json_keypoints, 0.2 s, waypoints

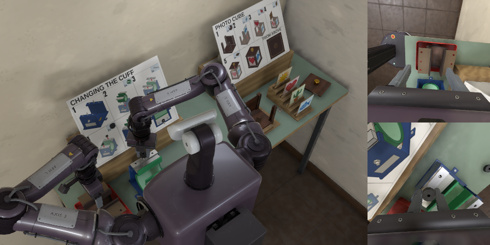R 489 -77 156, 0 0 -100, -69 -73 0, 28. L 377 198 262, 0 0 -100, 100 5 0, 80. Base. Camera -400 411 1572, 50 -39 -77, -59 -80 2
{"right": {"points": [488.4, -76.6, 276.2, 505.1, -59.3, 156.3, 472.3, -94.0, 156.2]}, "left": {"points": [377.2, 198.2, 381.5, 427.1, 200.4, 261.5, 327.2, 195.7, 261.6]}, "base": [0.0, 0.0, 0.000]}

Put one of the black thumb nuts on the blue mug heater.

{"right": {"points": [488.5, -76.9, 272.5, 502.7, -62.5, 152.6, 475.1, -91.3, 152.5]}, "left": {"points": [377.1, 198.0, 381.2, 427.4, 201.1, 261.4, 327.6, 195.7, 261.0]}}
